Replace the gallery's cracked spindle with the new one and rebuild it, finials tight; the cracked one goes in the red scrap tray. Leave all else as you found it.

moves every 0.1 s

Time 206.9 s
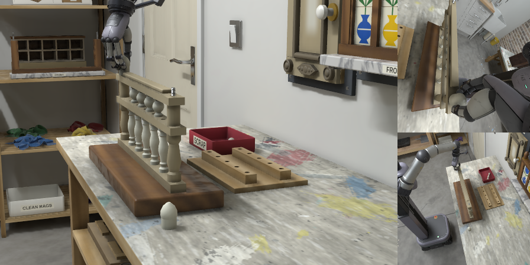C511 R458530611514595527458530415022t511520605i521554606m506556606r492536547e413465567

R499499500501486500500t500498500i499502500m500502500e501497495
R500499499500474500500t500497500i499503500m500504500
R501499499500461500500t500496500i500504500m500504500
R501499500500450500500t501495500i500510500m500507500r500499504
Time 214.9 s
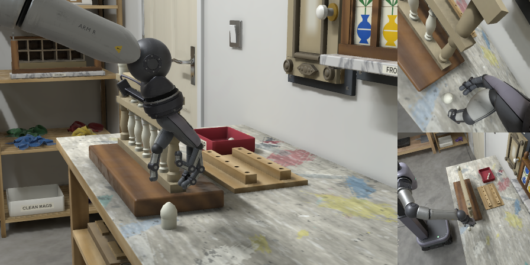C511 R491568494472595487586531541042t513512604i520567605m505567605r492534555e417490475

hold
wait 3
R499498501
R499498502
hold
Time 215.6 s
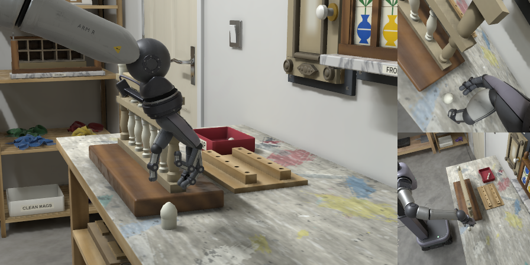C511 R491568494472595487586531541042t513512604i520567605m505567605r492534555e417490474

hold
hold
R499511501
R499523502t500507500i499496500m500496500
R499532502t500502500i499498500m500498500
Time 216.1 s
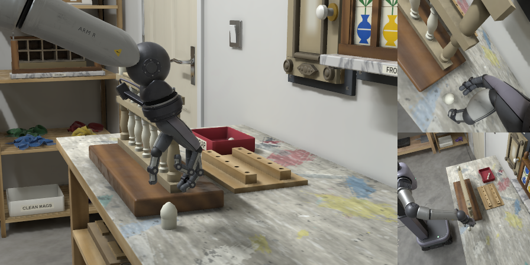C511 R491571494472595487586531541040t513513604i520566605m505566605r492534555e417491475

R500533502t501510499i499495499m500495499r500500499
R500529501t500498500i500501500m500501500r500500501
R500523501i500501500
R499515501r500500501
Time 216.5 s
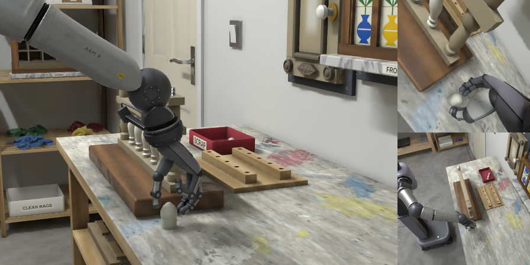C511 R491581494472595487586531541036t513516604i520565605m505564605r492534556e421494478

R499507501
hold
hold
hold
R499499500t500505500i500496500m500495500
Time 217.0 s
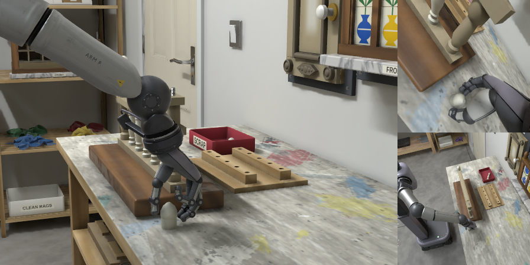C511 R491583494472595487586531541038t513514604i520565605m505565605r492534556e422495478

hold
R499499500t500505500i500495500m500495500
R499499500t500504500i500496500m500495500
Rt500504500i500496500m500495500
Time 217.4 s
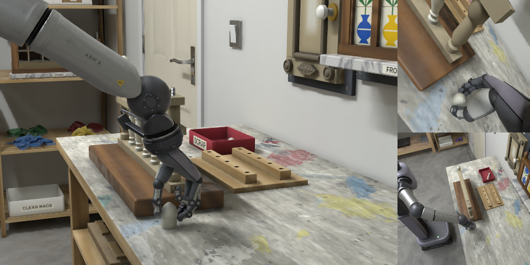C511 R491583494472595487586531541026t513520604i519559605m505558605r492534556e421495478

Rt500504500i500496500m500495500
Rt500499500i500496500m500500499
Ri500498500m500501500
Rt500506499m500497499r500500499
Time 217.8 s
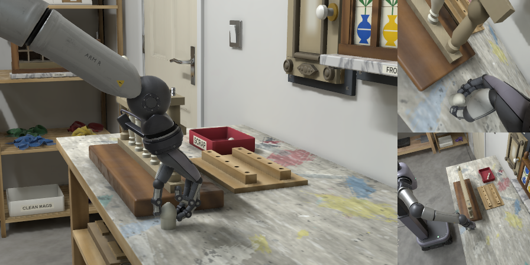C511 R491583494472595487586531541026t513518605i520556605m505558605r492534556e421495478

Rt501512498i500498499m500494499r500500497
Rt501509498m500495499
Rt501509498i500497499r500500497
R499497501i499496499m500495498
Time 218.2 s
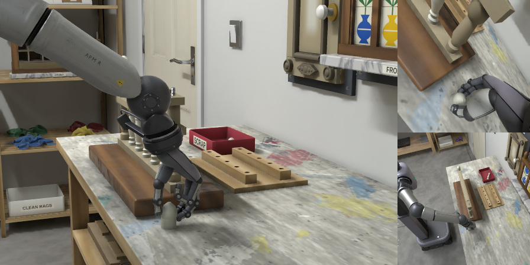C511 R491583494472595487586531541023t513521604i520557605m505557606r492534552e421495478

R499489501r500500498
R499479501500498500500t500509498r500500498
R499463501500487500500r500500498
R498450502500473500500r500500498
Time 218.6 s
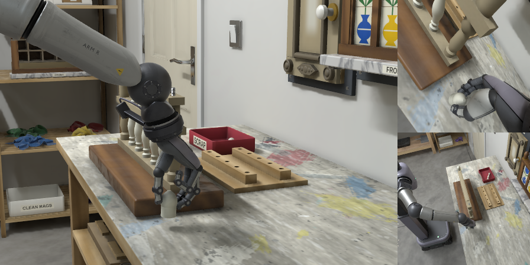C511 R491576494473595485583531546023t513521604i519557605m505556605r492534550e420493477

R498439502500460500500t500510498m500494498r500500498
R497434503500452500500i500495499r500501498
R497432502499447500500t501512497m500493498
R497431502500445500500e504489507
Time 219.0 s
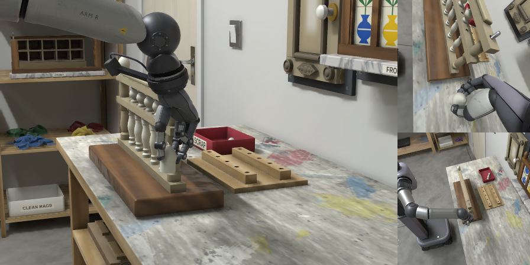C511 R490558494482595475556531577022t513521604i520556605m506556605r492534548e417490475

R497430502500445500500i499495499r500501499
R496431502500445500500
R496432503500444500500
R496435505500444500500
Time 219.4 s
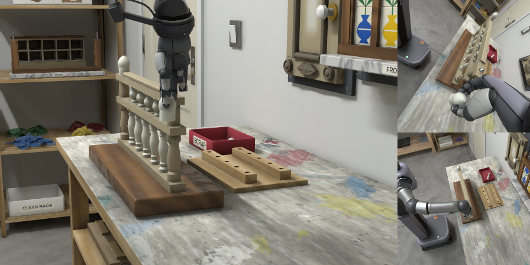C511 R490534494502595469495531595022t513522604i520556605m506556606r492535547e419485479

R497445512500444501500
R497456520500445501500
R498471530499445501500
R498482539500445500500
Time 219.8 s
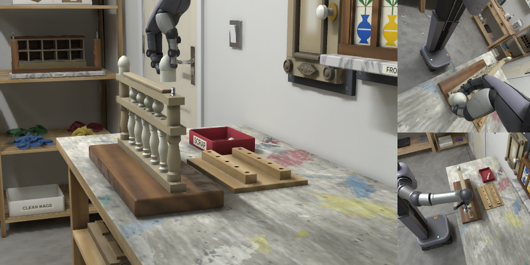C511 R490521499517595474448531579022t513522604i520556605m506556606r492535547e425479488

R498491545500445500500
R499496548500445500500
R499499549500445500500e512496525
R499500548500448500500e511497524
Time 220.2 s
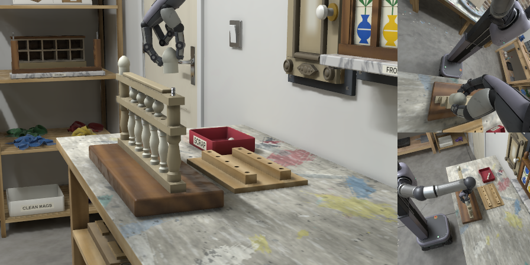C511 R490519514529595488412531535022t513522604i520556605m506556606r492535547e429476497

R499500535500462500500
R499499520500478500500
R499499508
hold
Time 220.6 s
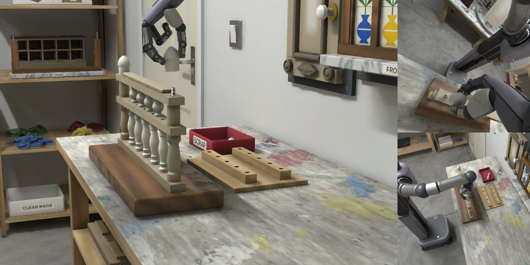C511 R490520523531595498405531504022t513522604i520556605m506556606r492535547e431476501

hold
hold
R500507497501500502500
R500514494502500503500
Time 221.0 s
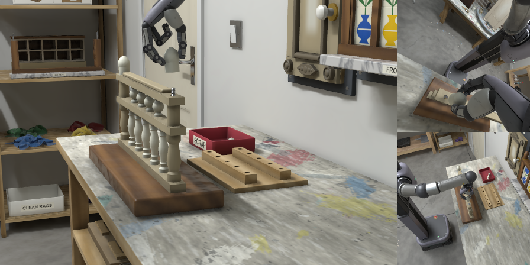C511 R491520523531595499405531504022t513522604i520556605m506556606r492535547e431476501

R501518493503500504500
R501515496
R500509498501500502500
hold
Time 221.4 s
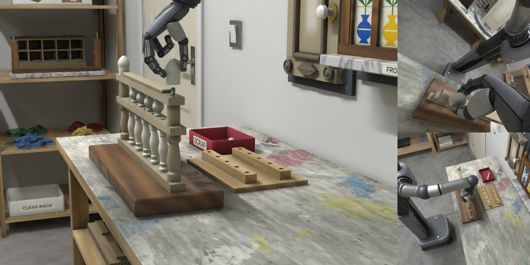C511 R491525521527596501404527505022t513522604i520556605m506556606r492535547e432479501

hold
hold
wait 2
R498501501
R498503501
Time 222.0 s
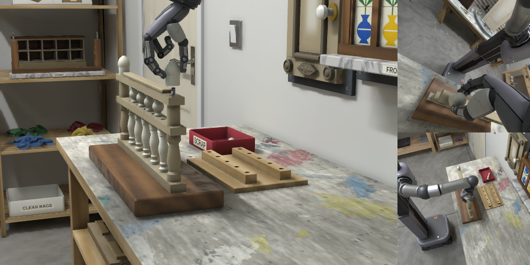C511 R491526521527596501404526505022t513522604i520556605m506556606r492535547e432479501

R498504501
R499504501t502512497m499492497r500501500
R499504501
R499503501
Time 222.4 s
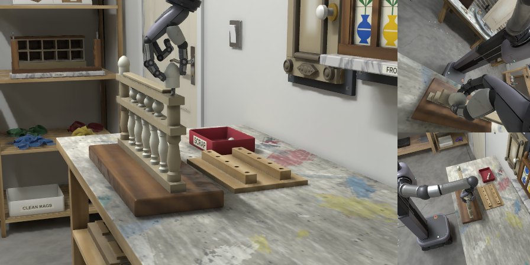C511 R491527521527596501404527505022t514521604i520556605m505556605r492536547e432479501

R499503501
hold
hold
hold
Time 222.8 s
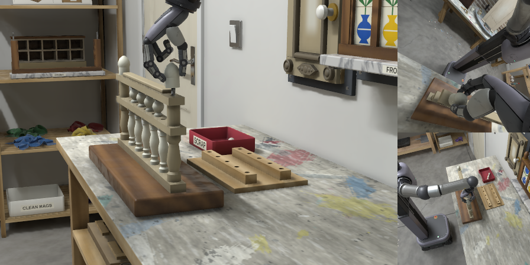C511 R491527521527596501404527505021t514522604i520556605m505555605r492536547e432479501

R500498500
R499494500
R499489502
R497484504
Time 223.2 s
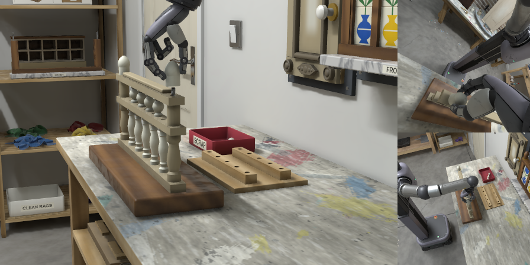C511 R491526521526596501404526505021t514522604i520556605m505555605r492536547e432479501

R495481507t499512497m500494498
R494480508
R495485506
hold
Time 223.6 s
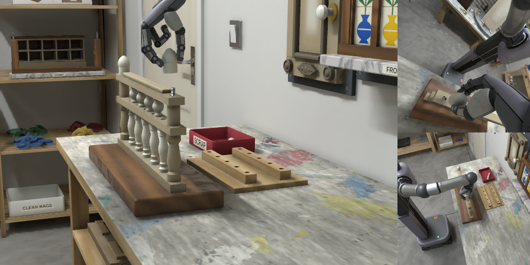C511 R490520523527596501404527505021t513522604i520556605m505556605r492536547e431477502

R498496502
hold
R499498501
hold
R499500500501500501500
R502507496502500502500
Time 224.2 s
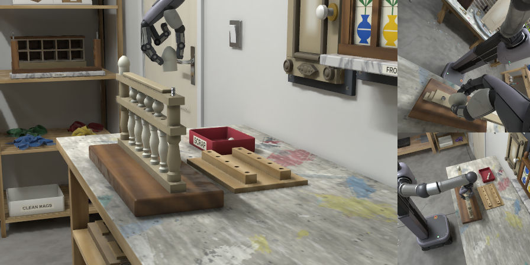C511 R490520523526596501404526505021t513522604i520556605m505556605r492536547e431477502

R504513492504500504500
R505516492504500505500
R503514494504500504500
R501509498
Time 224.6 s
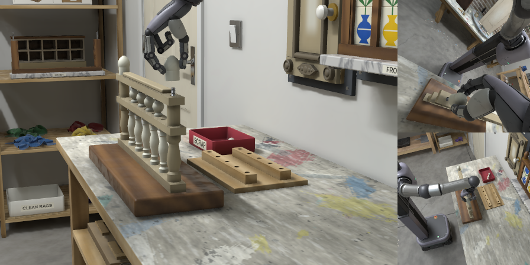C511 R491524521522597505403522506021t513522604i520556605m505556605r492536547e433480504

hold
hold
hold
R499501500
